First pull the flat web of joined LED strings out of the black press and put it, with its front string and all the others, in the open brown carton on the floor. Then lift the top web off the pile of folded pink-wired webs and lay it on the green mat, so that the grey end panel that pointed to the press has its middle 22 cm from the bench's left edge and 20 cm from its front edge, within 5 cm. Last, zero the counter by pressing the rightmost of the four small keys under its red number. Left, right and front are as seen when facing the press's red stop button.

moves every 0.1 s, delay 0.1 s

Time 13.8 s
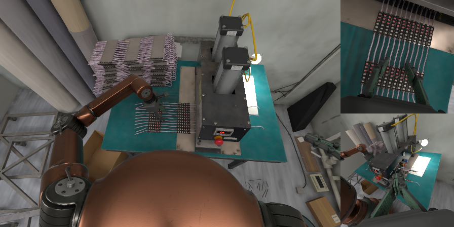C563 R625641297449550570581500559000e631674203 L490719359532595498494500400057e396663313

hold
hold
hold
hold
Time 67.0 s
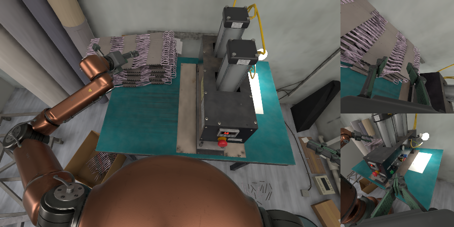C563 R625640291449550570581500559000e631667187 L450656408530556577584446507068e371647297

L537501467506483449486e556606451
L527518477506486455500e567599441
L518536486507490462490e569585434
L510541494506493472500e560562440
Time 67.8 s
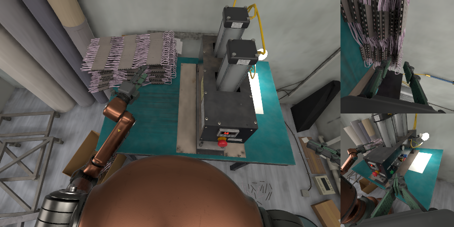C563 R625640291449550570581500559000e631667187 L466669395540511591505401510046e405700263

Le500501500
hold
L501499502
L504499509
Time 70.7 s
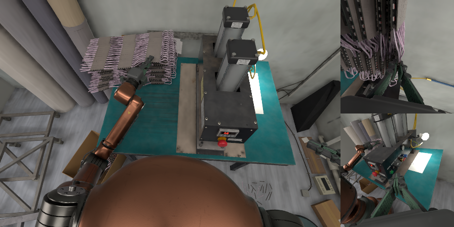C563 R625640291449550570581500559000e631667187 L473667416540510591504400509006e415697281

L469445504503500499500e469477517
L467442504e466474517
L466441504504500499500e466472517
L466440504504500499500
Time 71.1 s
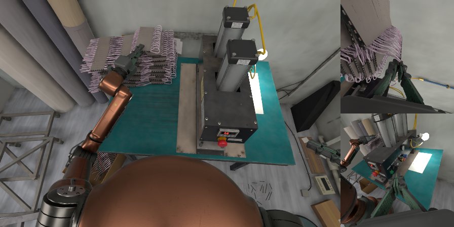C563 R625640291449550570581500559000e631667187 L462648418540507591503400507006e404689287

L466441504504500498500
L466441504504500498500
L465442504504500499500
L464442502504500499500e468462509
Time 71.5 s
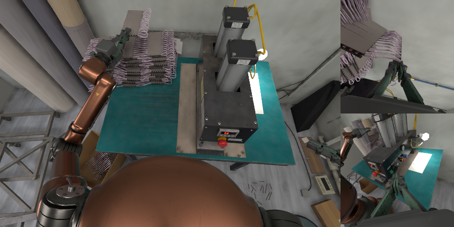C563 R625640291449550570581500559000e631667187 L450627420540503591501400503006e391677293

L462443500504501499500e467461504
L460445497e465458500
L458447496503502500500e463455494
L457447494503502500500e463452490
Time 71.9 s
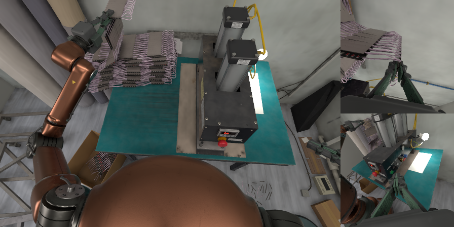C563 R625640290449550570581500559000e631667187 L436607419542500591500400500006e378662295

L456447493503503499500e464450486
L456449491502503499500e466449483
L456452486502503500500e468451477
L458456478502503500500e471456471
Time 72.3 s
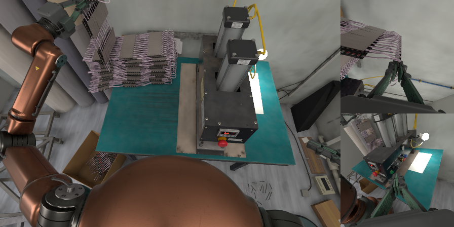C563 R625640290449550570581500559000e631667187 L420589417546498589499400498006e365643290

L463470464502503500500e473470460
L471484452502503500500e475485450
L481500444501503500500e480502447
L487509442501503500500e486515449
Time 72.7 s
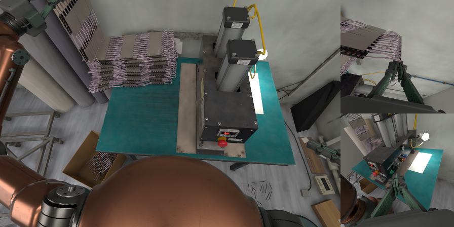C563 R625640291449550570581500559000e631667187 L407579404549497587499400497006e355631277

L491514441501504500500e492527452
L491515441e497534455
L491514442501503500500
L491514445501503500500
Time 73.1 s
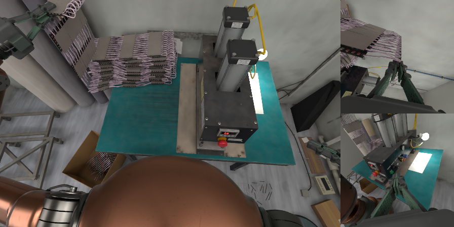C563 R625640290449550570581500559000e631667187 L404583382552497585498400497006e351638258

L492512454501503500500
L494509466
L496505481
L498502492501501500500
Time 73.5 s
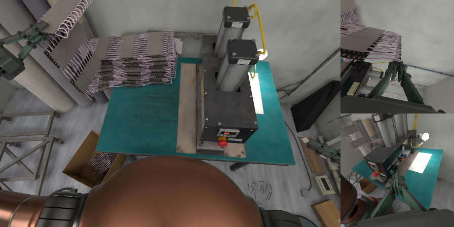C563 R625640290449550570580500559000e631667187 L401587366554497584499400497006e352648246

hold
hold
hold
hold
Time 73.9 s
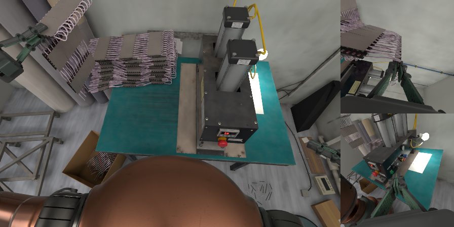C563 R625640290449550570581500559000e631666187 L401588365555497583499400497006e353650245

hold
L503509494501499500500
L505521488501497500500
L508536479501495500500
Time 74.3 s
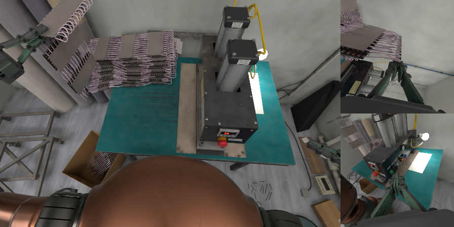C563 R625640290449550570581500559000e631667187 L401588365555497584499400497006e353650244

L509544475500494500500
L508537479500496500500
L506524486500498500500
L504514492501499501500
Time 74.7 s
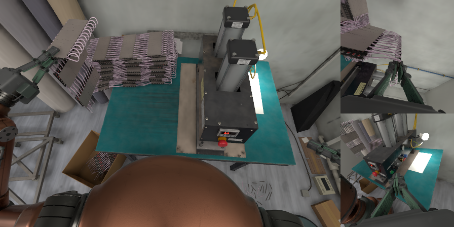C563 R625640290449550570581500559000e631666187 L404603357548498587498400498006e358662232

L503512493501499501500
L500511493501497500500e500493477
L498510493501496500500e485457457
L502511493e476426449
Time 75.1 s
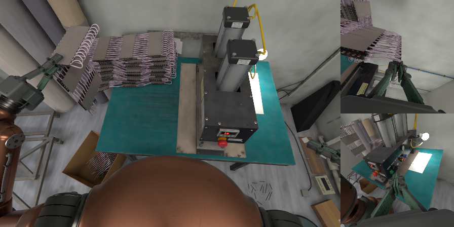C563 R625640290449550570581500559000e631667187 L405608354546498589499400498006e360665227

L504512493e479424456
L506513493e488440471
L507517491500499500500e496465478
L508523488e502488481
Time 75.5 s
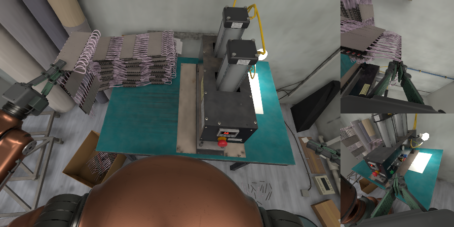C563 R625641291449550570581500559000e631667187 L405614352544498590499400499006e353640211

L509528485500498500500e508509483
L508531485501497501500e510518482
L509539484501497501500e515527481
L511549482500497501500e521535478
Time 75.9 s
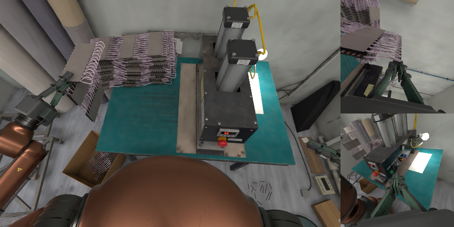C563 R625640291449550570581500559000e631667187 L408624347540500592500400500006e355639204

L512555483500497501500e526542477
L513556485499498501500e528540479
L515556488499499502500e529537482
L517555489499499501500e529535484
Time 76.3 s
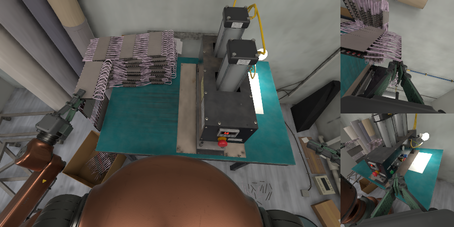C563 R625640291449550570581500559000e631667187 L413644341537501593500400501006e364653196

L522551490499499502500e530533487
L528548490498500501500e530531488
L534543490498501501500e530529490
L538539489498501501500e530527492
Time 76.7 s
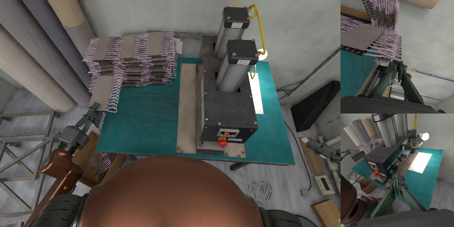C563 R625640291449550570581500559000e631667187 L420661338535503593501400503006e376667191

L542533490e530526494
L543530490498501501500e530523495
L543529491498502502500e528521496
L541529491497503502500e526517496
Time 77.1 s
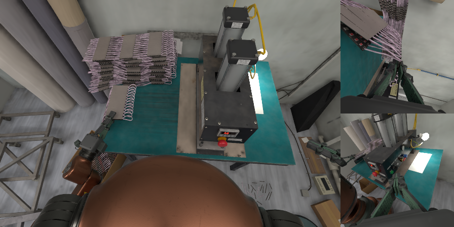C563 R625640291449550570581500559000e631667187 L436676334535506593502400506006e387677189

L537529491497503502500e522514497
L534529491496502501500
L531529492496502501500
L529529492496503502500
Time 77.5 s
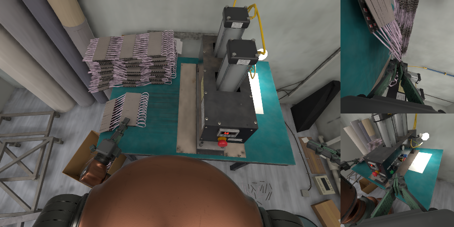C563 R625640291449550570581500559000e631667187 L450686331537511592504401510006e397683187

L526530493496503502500
L525528493496503502500
L524526494496503502500
L522522494496504501500
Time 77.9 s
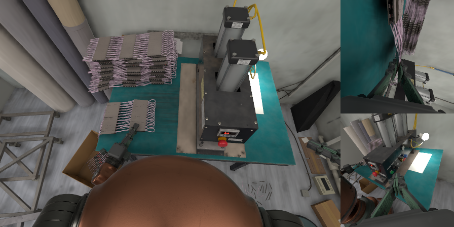C563 R625640291449550570581500559000e631667187 L459697329538517591507401515006e404686186

L515515496
L507507498499502500500
hold
hold
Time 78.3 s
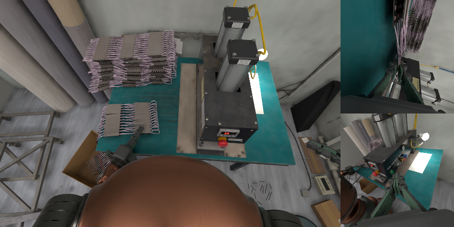C563 R625640291449550570581500559000e631667187 L463702328540520590509402518006e406687186

L503499499
hold
hold
hold
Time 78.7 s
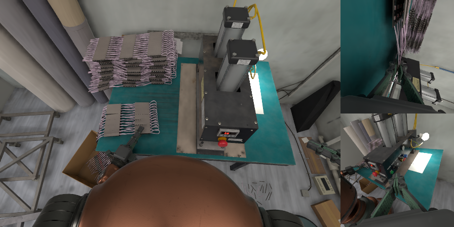C563 R625640290449550570581500559000e631667187 L463703328540520590509402518006e407687186

hold
L503499499
L503499499499502500520
hold
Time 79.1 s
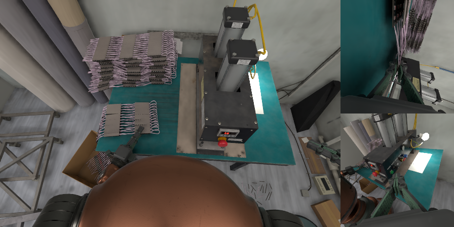C563 R625640290449550570581500559000e631667187 L463702328540520590509402518006e406687186

L501500500499501500500
hold
hold
hold
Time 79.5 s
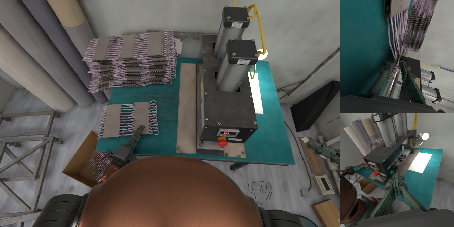C563 R625640291449550570581500559000e631667187 L464702328541520589509402518026e405687187

L498499496
L495499488
L492499480
L490499474
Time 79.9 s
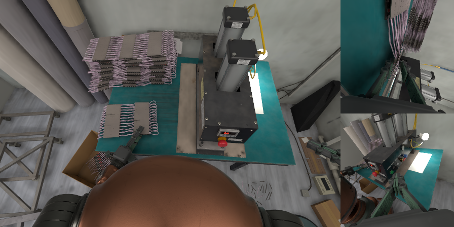C563 R625640291449550570581500559000e631667187 L463702325541521589509402519026e404686186

R496501500 L488497472500501501500
R487505500501500501500 L485493471500503503500
R474510501 L480485476501506508507
R461515502502499502500 L475475484502511514500
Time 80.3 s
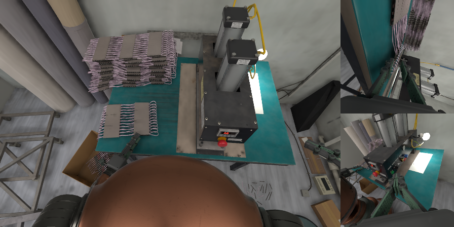C563 R623641291448549570581500559000e630667187 L459701316542522588511402519026e403677176

R451518503503499502500 L472467493503516519511
R447520504504499503500 L471464498503518521500
R446521503504499503500 L471463499503518522506
R446522503503498503500 L471462498503517522500
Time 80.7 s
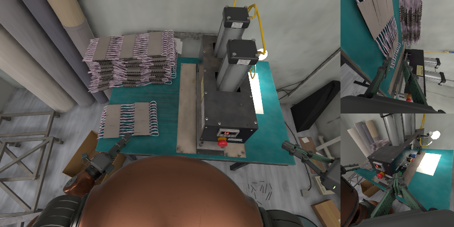C563 R607647292447546571580500560000e621676185 L449691312551529581534407512038e375657182

R446522503503498503500 L472462497503518522506
R446521503503498503500 L473464497503517521500e473412524
R451519502503499503500 L476467498503516519503e488432512
R460515501502499502500 L480474498503513515500e499462500
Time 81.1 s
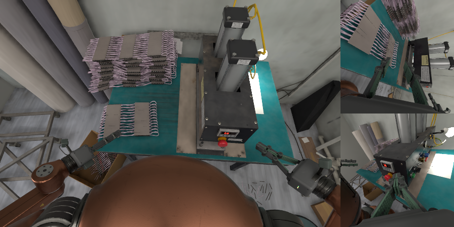C563 R585656293444540573579500561000e606686182 L438675311559544568562421497048e355622195

R473511501502499501500 L484482499502509511500e503487492
R486506501 Le503501491
L494497500
hold
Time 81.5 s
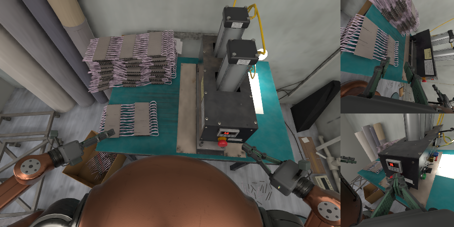C563 R576660293443537573579500562000e594691181 L433669311560550562570430489050e355611195

hold
hold
R494504504e501500499
R488508508e517480480
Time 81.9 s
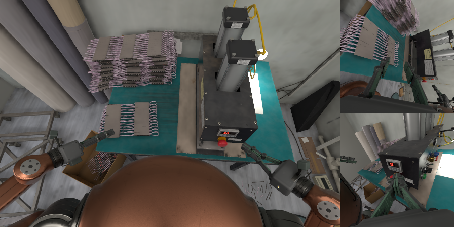C563 R576660294443537573579500562000e594691181 L433669311560550563570430489050e355612194

R485510510e546442456
R486510508e569408447
R488510506e574396461
R489511508e557423485
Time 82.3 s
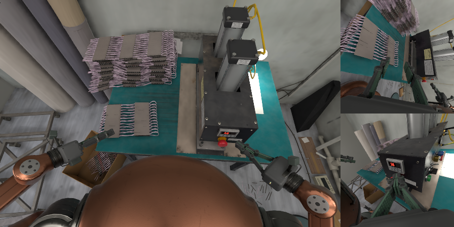C563 R571663297442538572578500562000e608674170 L433669311560550563570430489050e355612194

R490510510e534462503
R493506511
R497502510
R500501510
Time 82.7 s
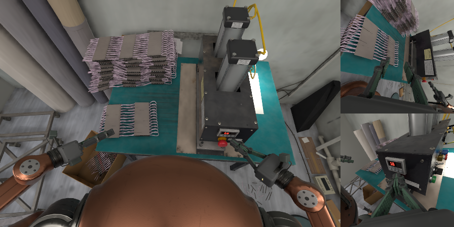C563 R568666300443538573578500562000e624655168 L433669311560550563570430489050e355612194

R501501510
R500501507
R500500505
hold
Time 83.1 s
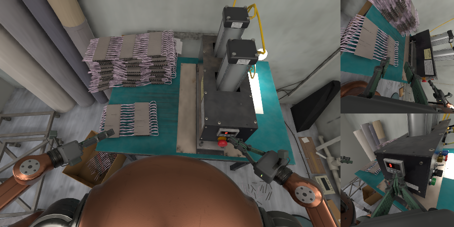C563 R567666303442537573578500562000e627656172 L433669311560550563570430489050e355612195

L500501501
hold
hold
R501499498
R502498490500500500510
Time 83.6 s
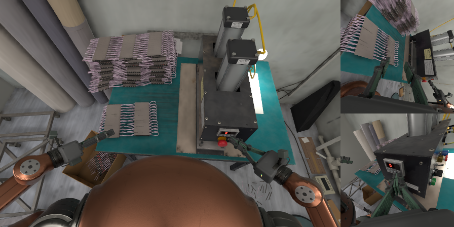C563 R567666303442537573578500562000e627656172 L433669311560550563570430489050e355612195

R508494483500500500508
R515489477500500500520
R524483478
R530479483500500500526
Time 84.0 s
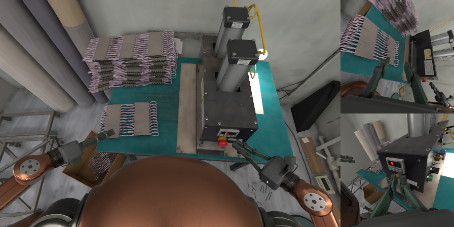C563 R571664296442537573578500562010e622654165 L433669311560550563570430489050e355612194

R535476487
R536475488500500500518e491502494
R532478489e491509498
R526482491e494507500
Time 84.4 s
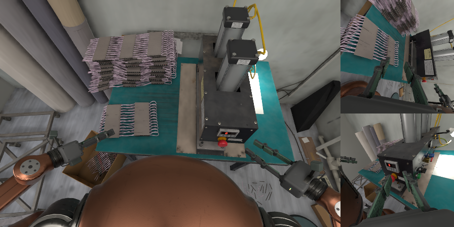C563 R583655291443538573578500562040e617650159 L433669311560550563570430489050e355612194

R517489495
R509494498
hold
hold
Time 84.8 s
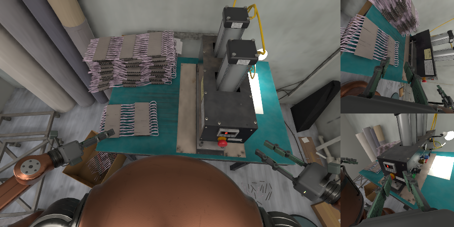C563 R589652290442538573578500562040e616652159 L433670311560550563570430489050e355613194

hold
hold
hold
hold
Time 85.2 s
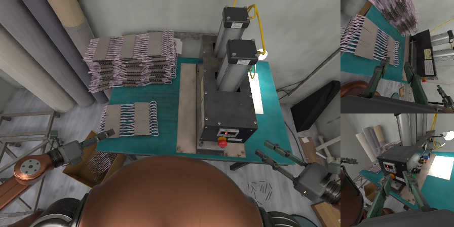C563 R589652290443538573578500562040e616652159 L433670311560550563570430489050e355613194

hold
hold
hold
hold
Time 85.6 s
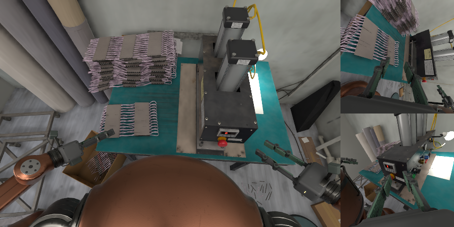C563 R589652290443538573578500562040e616652159 L433670311560550563570430489050e355612194

done
